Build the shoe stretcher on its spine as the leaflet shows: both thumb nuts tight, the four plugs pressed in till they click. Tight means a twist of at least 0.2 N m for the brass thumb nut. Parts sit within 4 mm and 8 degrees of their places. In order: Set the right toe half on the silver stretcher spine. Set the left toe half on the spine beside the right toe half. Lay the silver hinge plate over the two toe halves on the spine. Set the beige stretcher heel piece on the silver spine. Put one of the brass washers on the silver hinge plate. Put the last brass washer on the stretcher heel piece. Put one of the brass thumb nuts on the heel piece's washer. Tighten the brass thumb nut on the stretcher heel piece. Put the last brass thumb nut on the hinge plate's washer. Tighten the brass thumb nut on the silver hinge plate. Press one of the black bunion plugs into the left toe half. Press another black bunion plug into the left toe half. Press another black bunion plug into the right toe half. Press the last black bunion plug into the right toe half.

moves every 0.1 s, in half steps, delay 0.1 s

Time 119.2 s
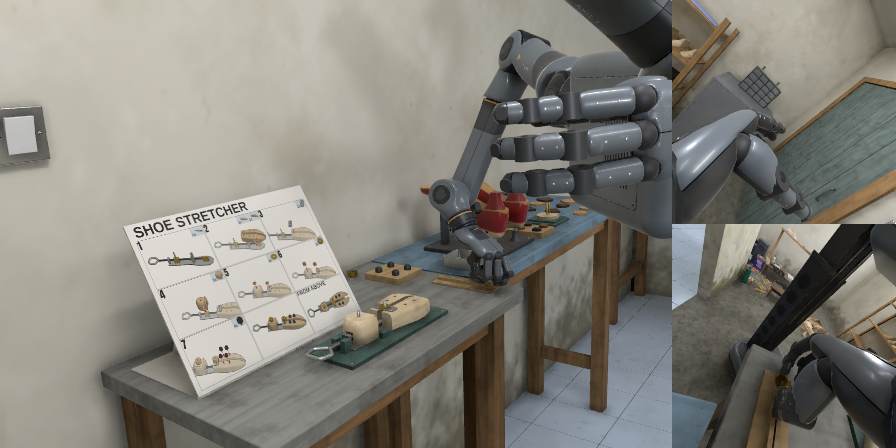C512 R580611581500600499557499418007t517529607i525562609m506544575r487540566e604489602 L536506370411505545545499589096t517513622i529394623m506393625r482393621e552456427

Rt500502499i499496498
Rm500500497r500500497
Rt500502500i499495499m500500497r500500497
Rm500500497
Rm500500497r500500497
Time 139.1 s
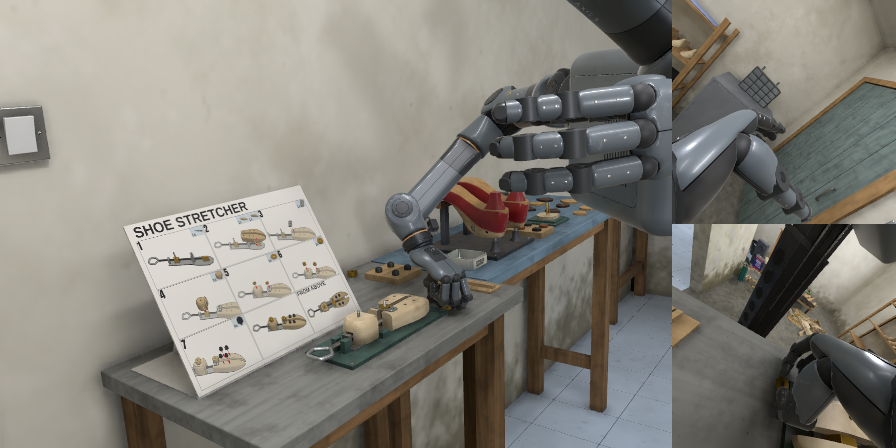C512 R552613554501600499562499421006t517529608i525559609m506544569r487540560e595517605 L536506370411505545545499589096t517513622i529394623m506393625r482393621e551456426

R504454502499486502500
R502450501501476503500m500501498r500501499
R498448499500468504500
R492448494502462505500
R484452487504456506500
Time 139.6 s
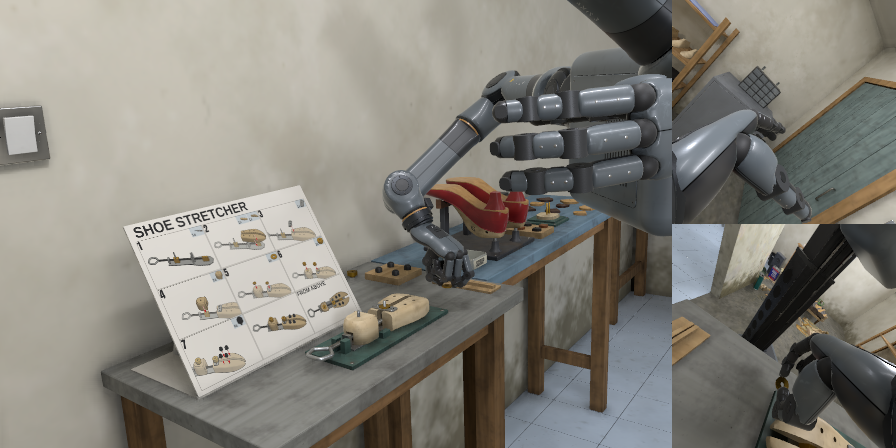C512 R552600555498600499575501434006t517529608i525559609m506544566r487542559e596509605 L536506370411505545545499589096t517513622i529394623m506393625r482393621e551456426

R475460478504450506500
R465472470504450506500
R455482463504452506500
R449488461505452504500
R448492458507450505500
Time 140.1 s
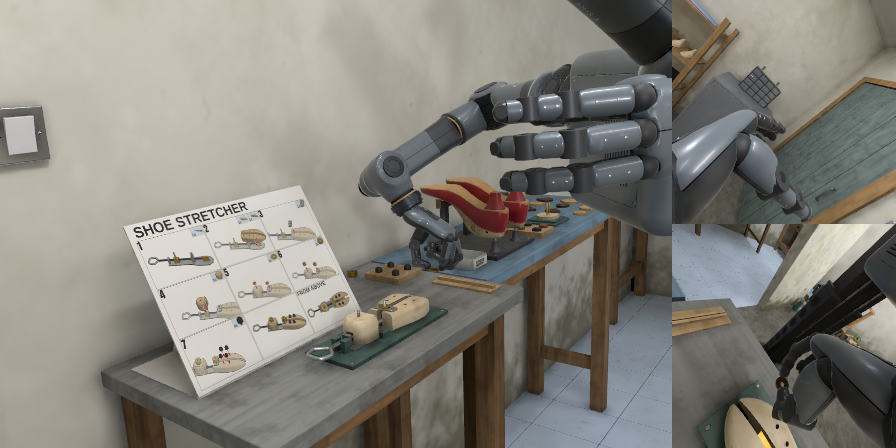C512 R544591548492600499596508473007t517529608i525559609m506545565r487542558e585516603 L536506370411505545545499589096t517513622i529394623m506393625r482393621e551456426

R445494455507450505500
R444496454507452503500e418526452
R445498455506452501500e417504449
R445500455504450500500e419488446
R444502454505450498500e421480440
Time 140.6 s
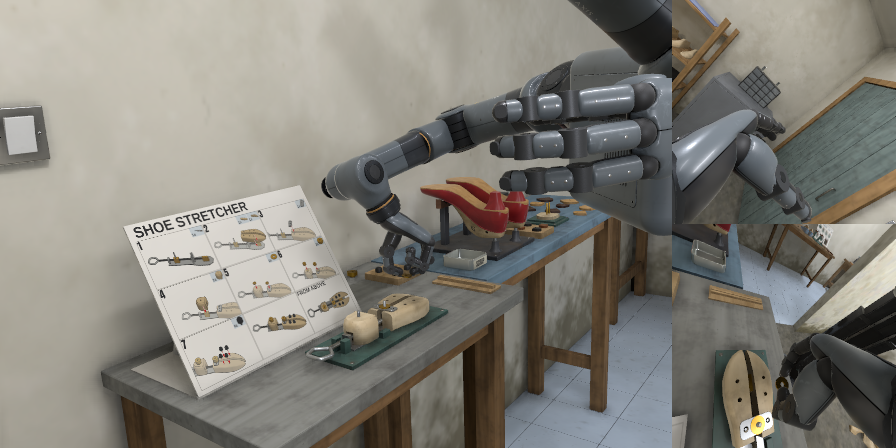C512 R529590537489599500597510520007t517529608i525559609m506545565r487542558e564525591 L536506370411505545545499589096t517513622i529394623m506393625r482393621e551456426

R443502456506450496500e425474435
R445504457504452495500e433470434
R449508461502454494500e443466436
R456512466502456494500e453470438
R462514473502460494500e463472445
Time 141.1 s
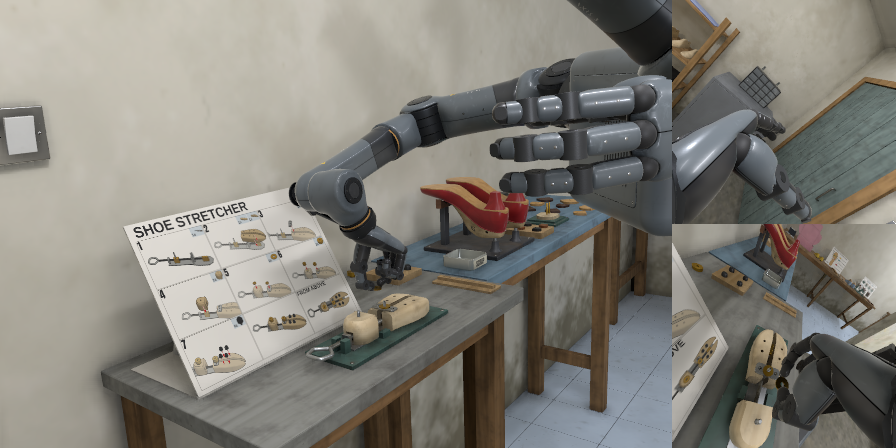C512 R513591525495600500578504562007t517529608i525559609m506545565r487542558e544518573 L536506370411505545545499589096t517513622i529394623m506393625r482393621e551456426

R470516478500464496500e470472452
R480516485499472497500e480482465
R489516491501480498500
R495512496500486500500
hold
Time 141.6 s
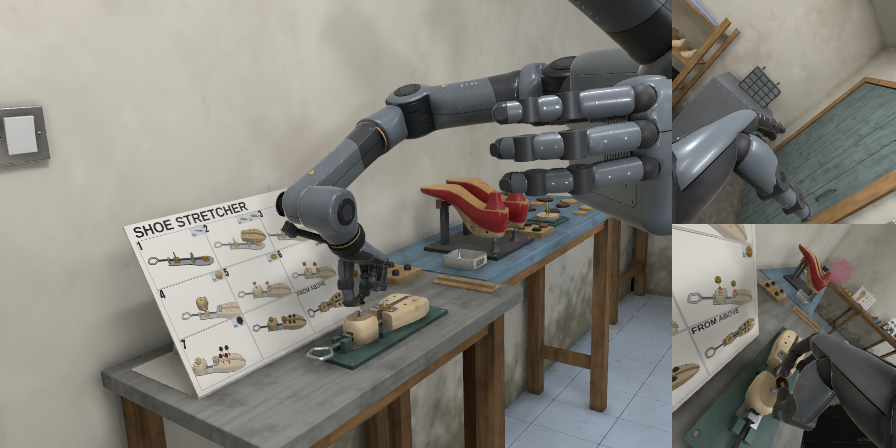C512 R506596520500600500556500583007t517529608i525559609m506545565r487542558e537513562 L536506370411505545545499589096t517513622i529394623m506393625r482393621e551456426

hold
R500500500500500500500
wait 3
R502500501
hold
hold
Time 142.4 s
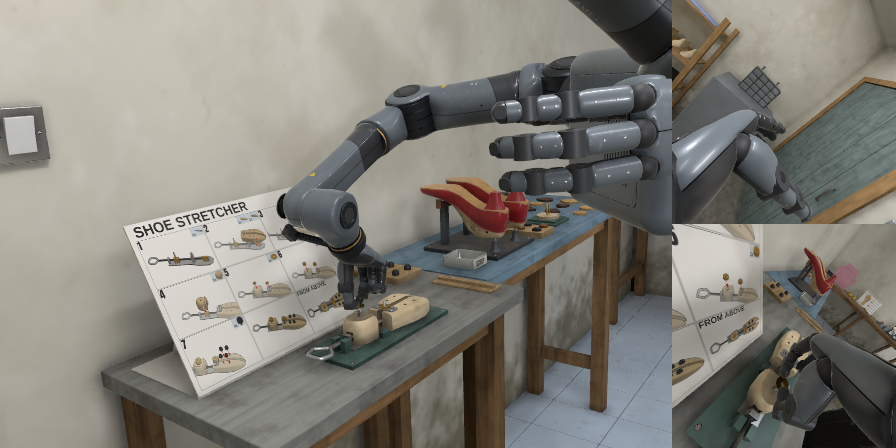C512 R506596520499600500554501584007t517529608i525559609m506545565r487542558e537513561 L536506370411505545545499589096t517513622i529394623m506393625r482393621e551456426

hold
R498502499
R498504499501500498500
R498508499
R498510499501498498500
R500510500
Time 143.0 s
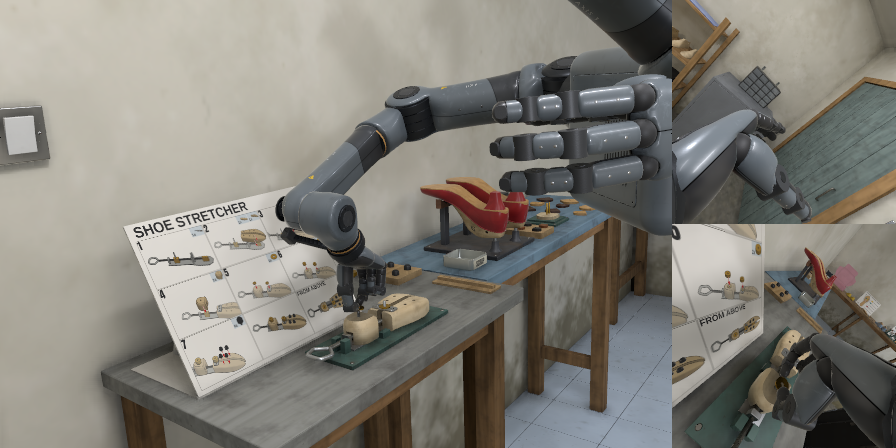C512 R506598519501600500554500584007t517529608i525559609m506545565r487542558e537514561 L536506370411505545545499589096t517513622i529394623m506393625r482393621e551456426

R500508500
R500508500
R500508500
R500508500
R500508500
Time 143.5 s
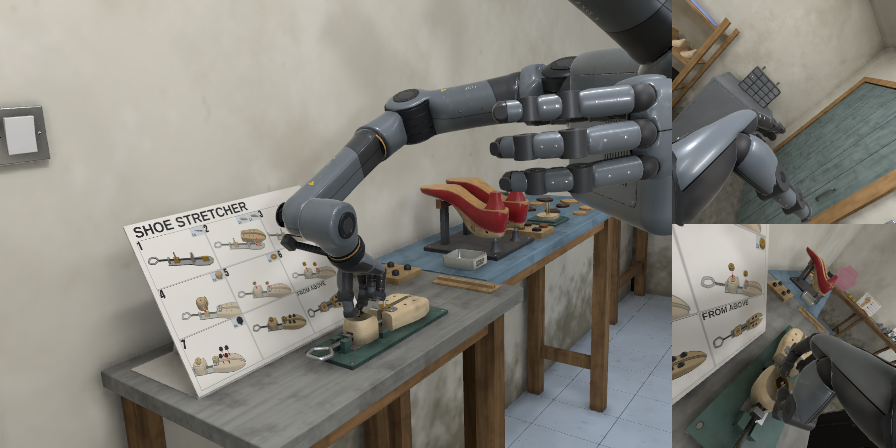C512 R506600519501600500553499585006t517529608i525559609m506545565r487542558e537515560 L536506370411505545545499589096t517513622i529394623m506393625r482393621e551456426

R500508500
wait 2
Rt501502499i500496498
Rt500501500i500499500
Rt500499500i500501500
Rt500498500i500502500
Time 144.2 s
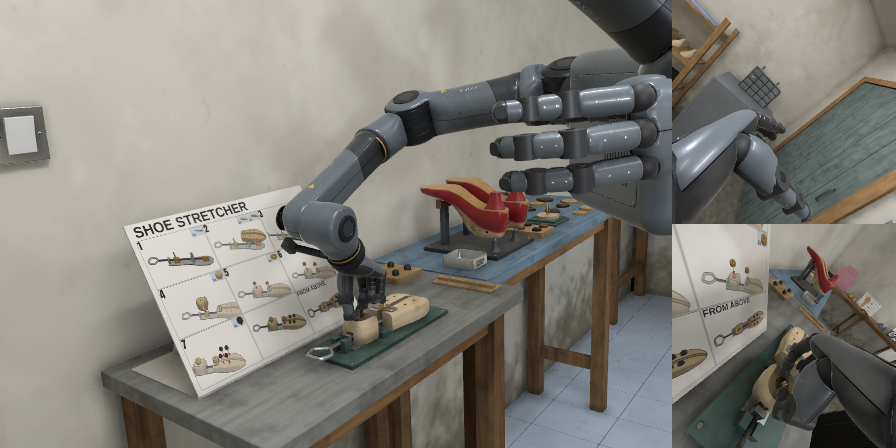C512 R506601520501600500553499585007t517529608i525559609m506545565r487542558e537516559 L536506370411505545545499589096t517513622i529394623m506393625r482393621e551456426

Rt500497500i500503500
Rt500497500i500503500
Rt500495500i501507500m500500502r500500501
Rt500497500i501508500m500499505r500499504
Rt500499500i500505500m500500506r500499505
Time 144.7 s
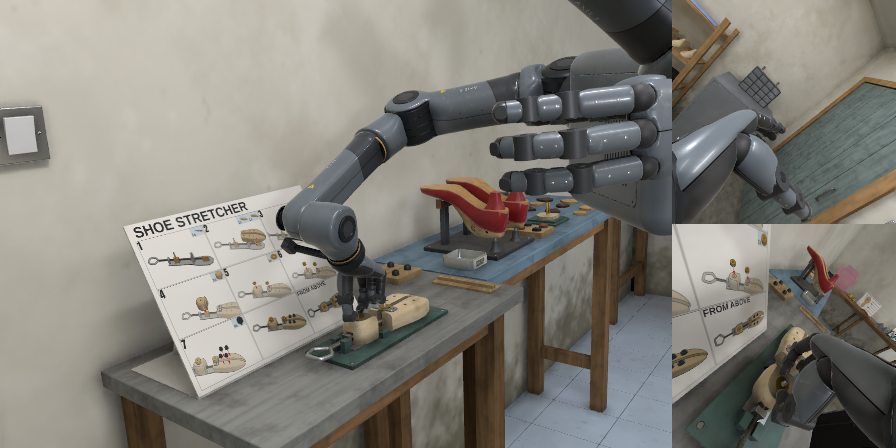C512 R506601519501600500553499585012t517525608i525563609m506545565r487542559e536516559 L536506370411505545545499589096t517513622i529394623m506393625r482393621e551456426

Rt500502500m500500506r500499505
Ri500499500m500500505r500499504
Rr500499504
R502498501t501503499i500497499m500500501r500500501
R502488501t500501500i500499500m500500501r500500501
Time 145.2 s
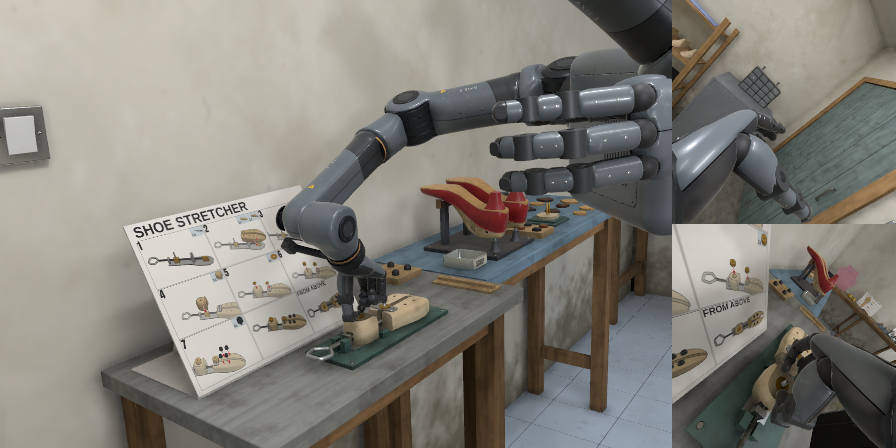C512 R506601519501600500553499585014t517525608i526567609m506544574r487540566e536516559 L536506370411505545545499589096t517513622i529394623m506393625r482393621e551456426

R500478500i500501500
R500466500501500503500t500499500i500501500
R501460503i500501500e499468506
R504464515503498503500e504458515
R507472534504496506500e510464526
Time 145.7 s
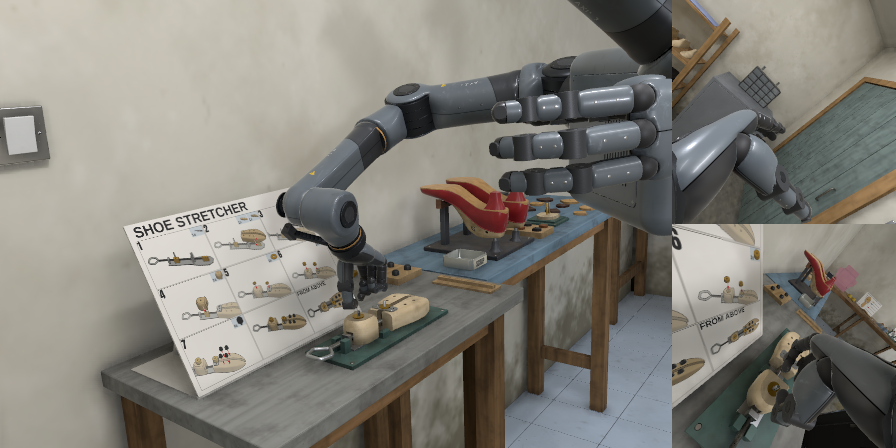C512 R506595520499600501553500585013t517526607i526567609m506544575r487540566e537511561 L536506370411505545545499589096t517513622i529394623m506393625r482393621e551456426

R515482565505496509500e526466550
R523490593507496509500
R526494607507496509500
R524496611507494509500
R524496611507494509500
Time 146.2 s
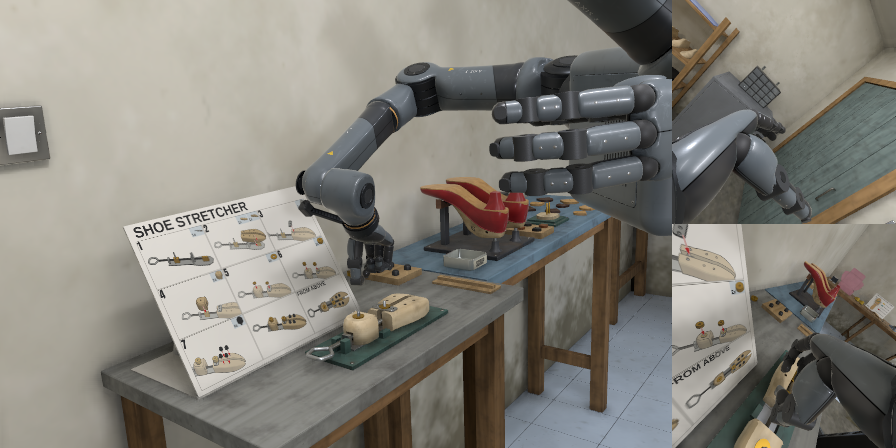C512 R510590539491599505550500587014t517525607i526567609m506544575r487540566e545502575 L536506370411505545545499589096t517513622i529394623m506393625r482393621e551456426

R524496611509496510500
R522498612509496510500
R517500612507494509500
R512500614506494507500
R506502613504494506500
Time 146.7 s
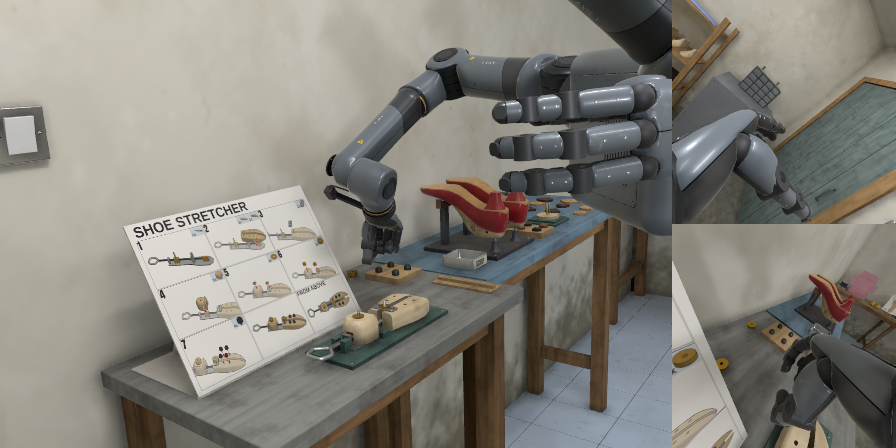C512 R516589570481598510545499589014t517525607i526567609m506544575r487540566e564495592 L536506370411505545545499589096t517513622i529394623m506393625r482393621e551456426

R498506612503496503500
R487508612503496503500
R476510612500494500500
R467512608499494497500
R463518602497494497500
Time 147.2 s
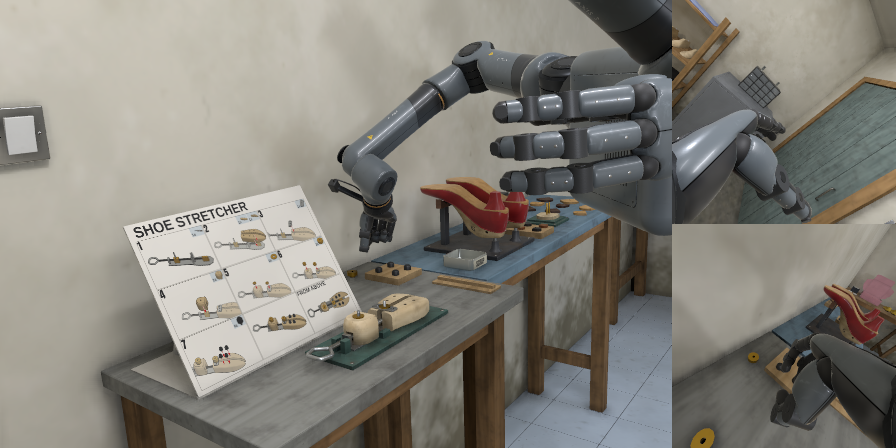C512 R514591601478597511540499592014t517525607i526567609m506544575r487540566e579493599 L536506370411505545545499589096t517513622i529394623m506393625r482393621e551456426

R463524591496494498500
R474530565498494499500
R484532537498496499500
R493520512
R497506501
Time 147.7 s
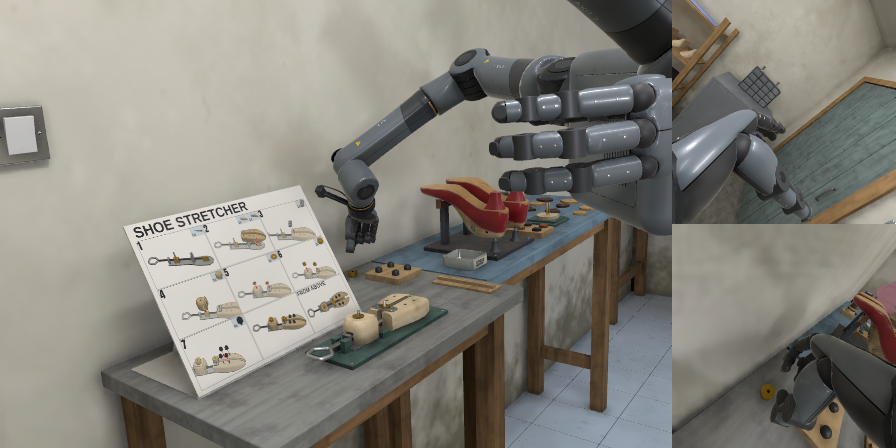C512 R506598622481598507535500594014t517525607i526567609m506544575r487540566e576497599 L536506370411505545545499589096t517513622i529394623m506393625r482393621e551456426

hold
hold
hold
Rt500498504i500503505m500500504
Rt500491512i501516514m500504521
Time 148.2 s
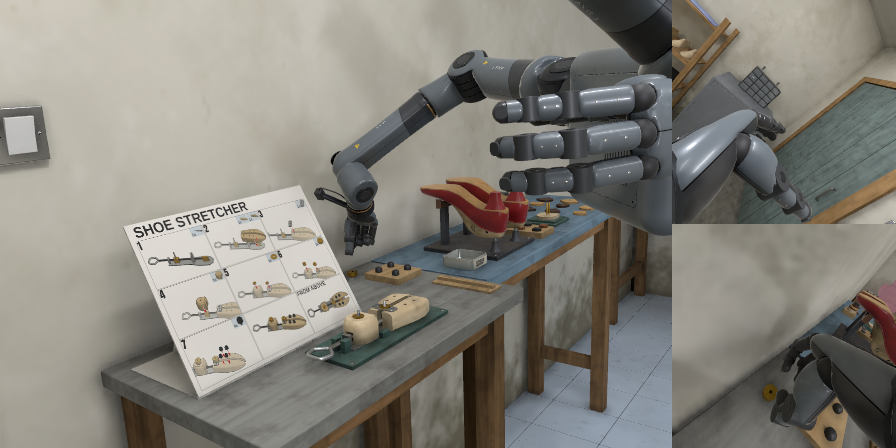C512 R506599622480598507535500594014t517525607i526567609m506544575r487540566e575498599 L536506370411505545545499589096t517513622i529394623m506393625r482393621e551456426

Rt499476516i502530516m500526542
Rt500471511i503531509m500549543
Rt500472503i502523500m500558528
Rt500483499
Ri500504499
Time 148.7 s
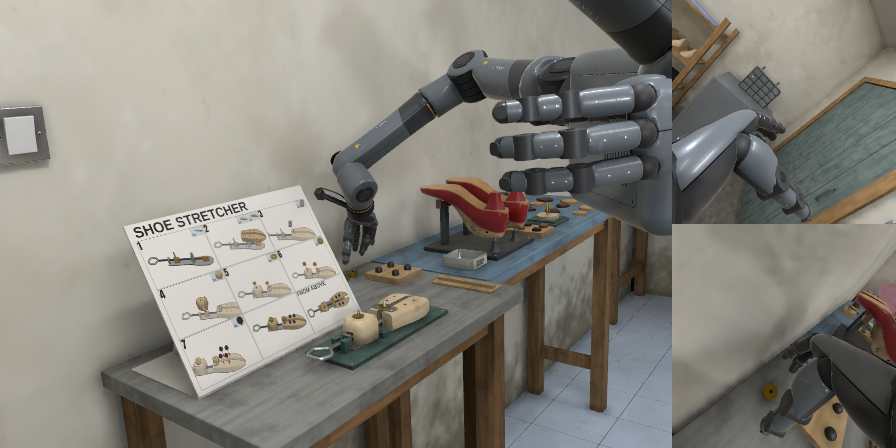C512 R506599622480598507535500594090t517493623i529604624m506595625r487540566e575498599 L536506370411505545545499589096t517513622i529394623m506393625r482393621e551456426

Rm500507499
Rt500499500
Rt500502501i500498501m500497500
R500506500t500507501i499492501m500491500
R497512501t500512501i499489501m500487500
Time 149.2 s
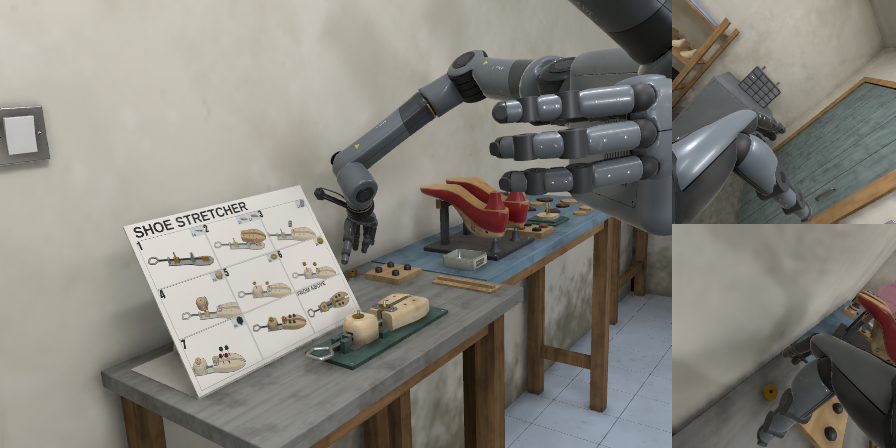C512 R506599622480598507535500593096t516489622i529605624m506605624r487540566e575498599 L536506370411505545545499589096t517513622i529394623m506393625r482393621e551456426

R497514503501500498500t500511501i499489500m500488500
R498512504t500512500i499489500m500488500
R499514502t500513500i499488500m500488500
R497514501t500505500i500498500m500498500
R497516503t501518499i499491500m500492499r500500498
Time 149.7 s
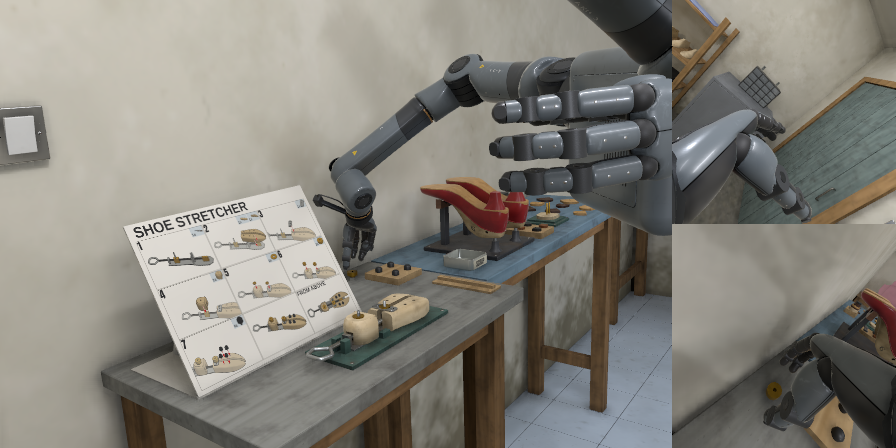C512 R505603622481598507535500594062t517507623i527586625m506586624r487540566e573500598 L536506370411505545545499589096t517513622i529394623m506393625r482393621e551456426

R497520501t500503500i500497500m500496500r500500501
R497530501t500507500i499490500m500490500r500500501e480512491
R499534502t500502500i500495500m500496501r500500501
R500522500t500503500i500495500m500495500
R502508501503500499500t500503500i500495500m500495500
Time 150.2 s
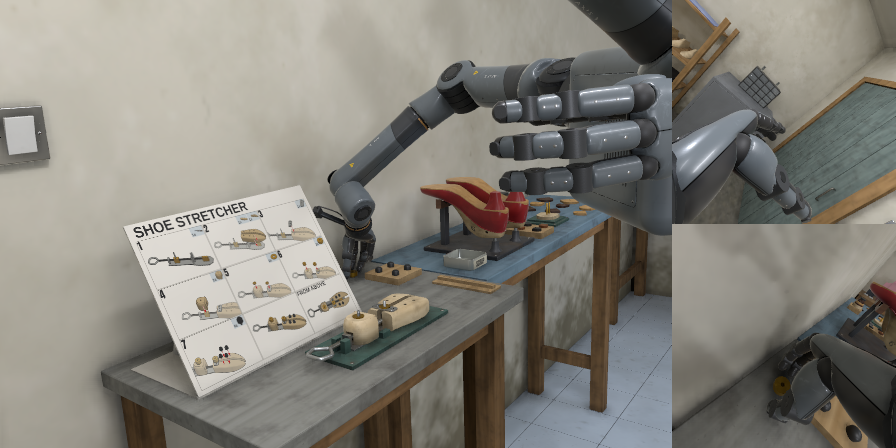C512 R505610623481598507535500593045t517516623i526578625m506578625r487540567e569503596 L536506370411505545545499589096t517513622i529394623m506393625r482393621e551456426

R501502498t500503500
Rt500504500m500498500
Rt501517497i499492498m500492498r500500498
Rt503531491i499484496m500485495r500500497
Rt504538485i498479494m500480493r500500497
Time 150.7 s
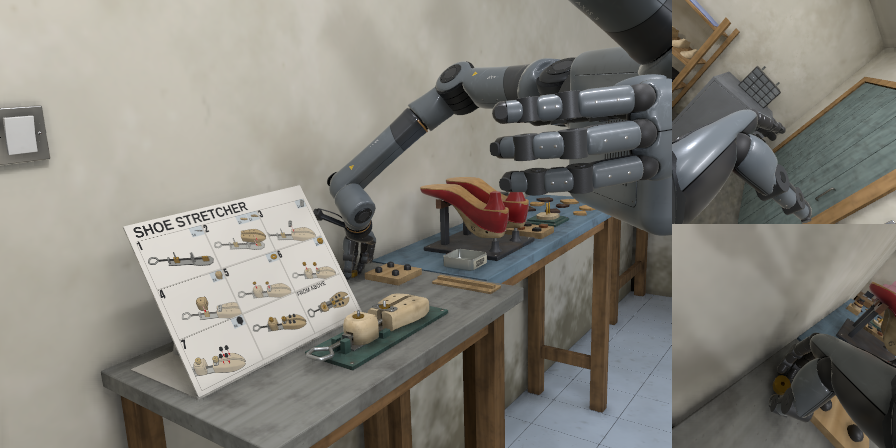C512 R505611623482598508535499594027t517527622i526570624m506571623r487540566e569504596 L536506370411505545545499589096t517513622i529394623m506393625r482393621e551456426

Ri499483495r500500497
Rt503528487i499482494m500483494r500500497
Rt503528488i499484495m500481493r500500497
Rr500500497
Rr500500497
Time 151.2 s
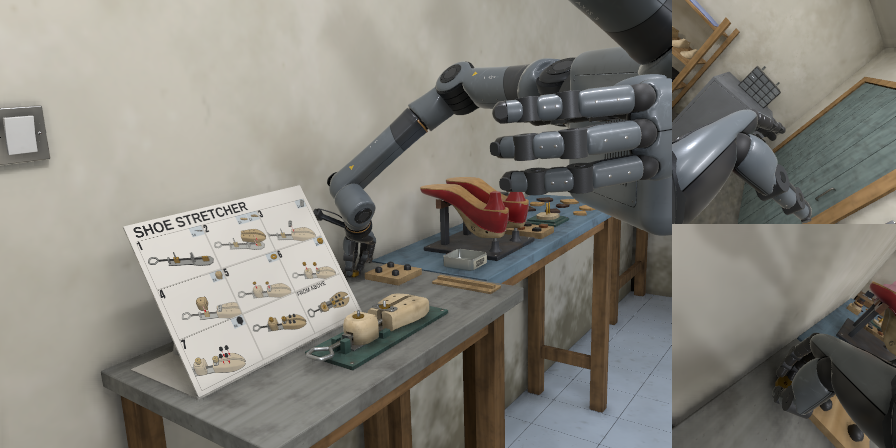C512 R505610623481598508535499593015t518534621i525564623m506567623r487540561e569504596 L536506370411505545545499589096t517513622i529394623m506393625r482393621e551456426

Rt503530486
hold
R500494500r500501498
R500466500500494500500
R500432500501488498500
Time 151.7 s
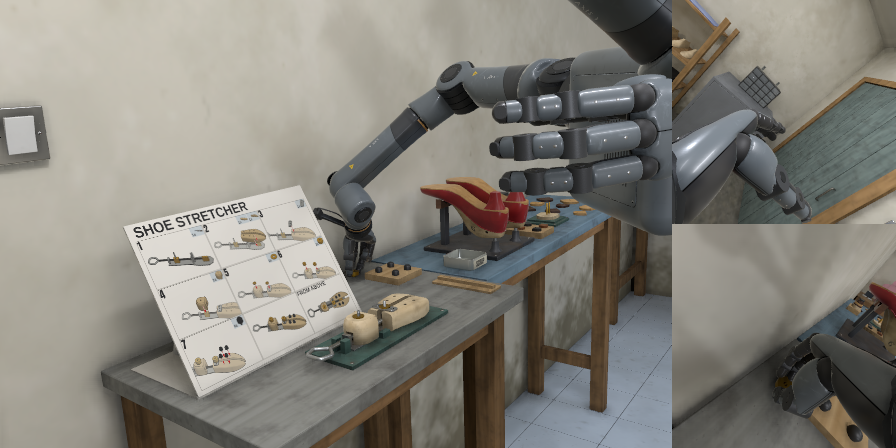C512 R505609623482598508535499594015t517534621i525563623m506567623r487541558e569503596 L536506370411505545545499589096t517513622i529394623m506393625r482393621e551456426

R501404492502474494500r500502499
R506396476506458492500
R510422437506452492500
R512456401506450492500
R515482384506452492500
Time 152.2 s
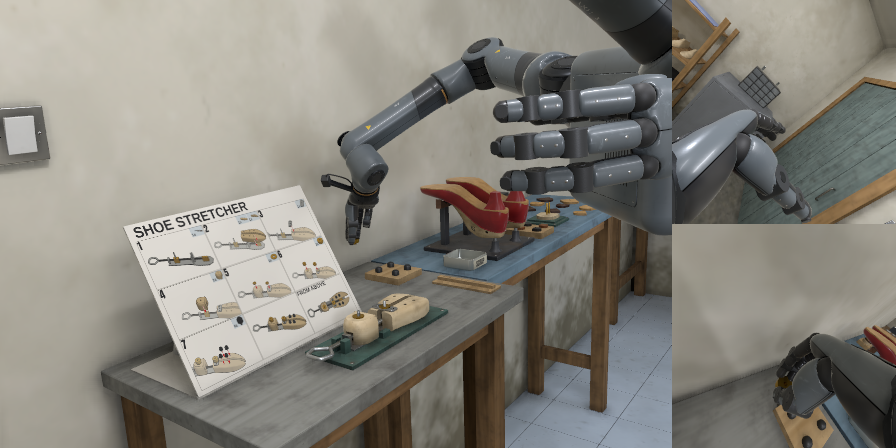C512 R506587613485599506502494600015t517534621i525563623m506567623r486543556e583492600 L536506370411505545545499589096t517513622i529394623m506393625r482393621e551456426

R515494380506454492500
R515498378504456491500
R517496379501456492500
R517496379501456492500e479494493
R517496379503456493500e466496488
